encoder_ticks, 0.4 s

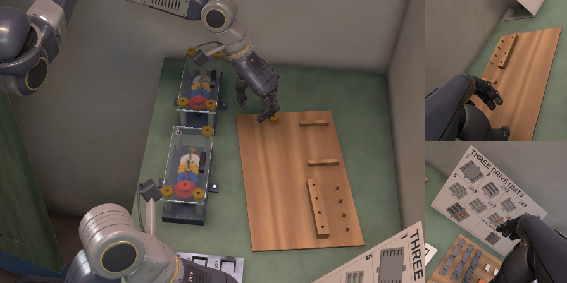R joints 43 84 -38 101 60 -115 35, 491 -239 305, 0 0 -100, 100 0 0, 96, tips 15 -12 123, 21 106 124, 4 106 125, -13 107 122, -28 104 102. L joints 70 96 -98 83 113 -49 -27, 540 340 110, 0 0 -100, -84 54 0, 34, tips 15 -22 125, 24 -71 125, 6 -71 126, -10 -40 66, -22 -39 59. Torso joints 546. Base. Camera 523 -634 1166, -5 64 -77, 100 9 1
2536,3001,1613,3193,2729,739,2442,96,15,-12,123,21,106,124,4,106,125,-13,107,122,-28,104,102,2842,3139,930,2992,3334,1496,1739,34,15,-22,125,24,-71,125,6,-71,126,-10,-40,66,-22,-39,59,546,0,0,2048

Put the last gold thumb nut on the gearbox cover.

2536,3003,1614,3193,2730,738,2442,96,15,-12,123,21,106,124,4,106,125,-13,107,122,-28,104,102,2793,3102,887,2842,3306,1543,1783,34,15,-22,125,24,-70,125,6,-71,125,-10,-40,66,-21,-39,59,545,0,0,2048
